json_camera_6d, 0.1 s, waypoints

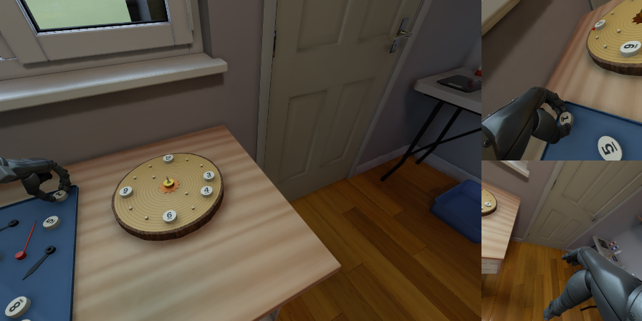R 389 13 137, 1 75 66, 5 -66 75, 96, tips 15 -12 123, 21 106 124, 4 106 125, -13 107 122, -28 104 102. L -491 85 581, 0 76 66, -24 64 -73, 23, tips 15 -29 124, 23 -67 126, 6 -67 125, -10 -41 61, -21 -40 55. Base. Head 3 29. Camera 465, -1 -76 -65
{"right": {"position": [0.389, 0.013, 0.137], "rotation": [-0.999, -0.028, 0.045, 0.052, -0.656, 0.753], "gripper": 0.096, "thumb": [0.015, -0.012, 0.123], "index": [0.021, 0.106, 0.124], "middle": [0.004, 0.106, 0.125], "ring": [-0.013, 0.107, 0.122], "little": [-0.028, 0.104, 0.102]}, "left": {"position": [-0.491, 0.085, 0.581], "rotation": [0.971, 0.156, -0.179, -0.238, 0.636, -0.734], "gripper": 0.023, "thumb": [0.015, -0.029, 0.124], "index": [0.023, -0.067, 0.126], "middle": [0.006, -0.067, 0.125], "ring": [-0.010, -0.041, 0.061], "little": [-0.021, -0.040, 0.055]}, "base": [0.000, 0.000, 0.000], "head": [0.052, 0.510]}

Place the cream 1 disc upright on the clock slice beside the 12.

{"right": {"position": [0.390, 0.013, 0.137], "rotation": [-0.999, -0.025, 0.045, 0.051, -0.651, 0.757], "gripper": 0.096, "thumb": [0.015, -0.012, 0.123], "index": [0.021, 0.106, 0.124], "middle": [0.004, 0.106, 0.125], "ring": [-0.013, 0.107, 0.122], "little": [-0.028, 0.104, 0.102]}, "left": {"position": [-0.495, 0.093, 0.571], "rotation": [0.970, 0.158, -0.184, -0.243, 0.640, -0.729], "gripper": 0.019, "thumb": [0.015, -0.031, 0.124], "index": [0.024, -0.065, 0.125], "middle": [0.006, -0.068, 0.125], "ring": [-0.010, -0.040, 0.061], "little": [-0.021, -0.040, 0.055]}, "base": [0.000, 0.000, 0.000], "head": [0.067, 0.499]}
